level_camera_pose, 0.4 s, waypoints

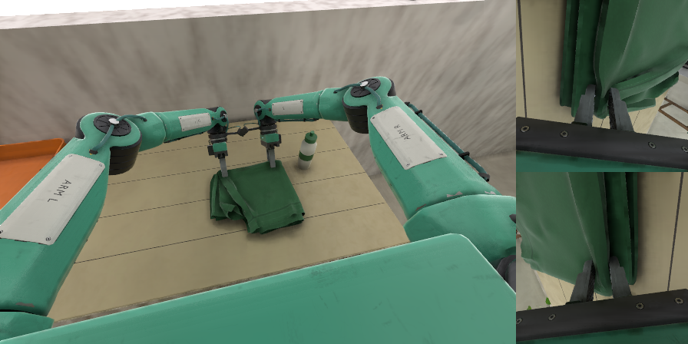R 55 604 511, 12 81 -58, -20 59 78, 20. L -129 605 466, 12 80 -58, 20 -60 -78, 18. Base. Head -12 52. Camera 659, 0 79 61, 100 0 0
R514651378512581442480559578020 L468651366512580442520440422018 B500500500 E500500

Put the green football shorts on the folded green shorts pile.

R513649379512581443480559578035 L467650368512580442520440422035
